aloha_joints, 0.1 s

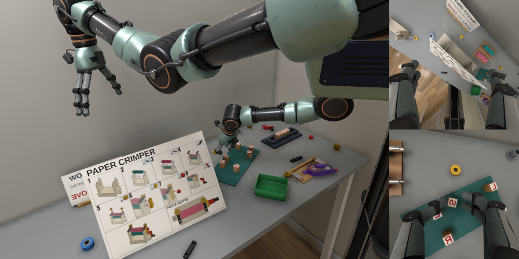R joints -13 1 93 -23 -66 128, 401 -333 870, 27 -37 -89, -53 -83 19, 28, tips 0 -23 145, 12 22 146, -12 22 146. L joints 62 -21 51 -11 -115 104, 639 40 1239, 0 0 -100, 0 -100 0, 126, tips 0 75 145, 12 -74 147, -12 -74 147. Torso joints 932. Base. Camera 132 526 1472, 37 -79 -48, -92 -38 -9
[1.086, -0.373, 0.898, -0.190, -2.006, 1.824, 1.00, 0.000, 0.075, 0.145, 0.012, -0.074, 0.147, -0.012, -0.074, 0.147, -0.219, 0.023, 1.621, -0.400, -1.145, 2.225, 0.22, 0.000, -0.023, 0.145, 0.012, 0.022, 0.146, -0.012, 0.022, 0.146, 0.932, 0.000, 0.000, 0.000]

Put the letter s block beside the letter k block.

[1.086, -0.373, 0.898, -0.190, -2.006, 1.824, 1.00, 0.000, 0.075, 0.145, 0.012, -0.074, 0.147, -0.012, -0.074, 0.147, -0.212, 0.023, 1.591, -0.403, -1.122, 2.235, 0.22, 0.000, -0.023, 0.145, 0.012, 0.022, 0.146, -0.012, 0.022, 0.147, 0.932, 0.000, 0.000, 0.000]
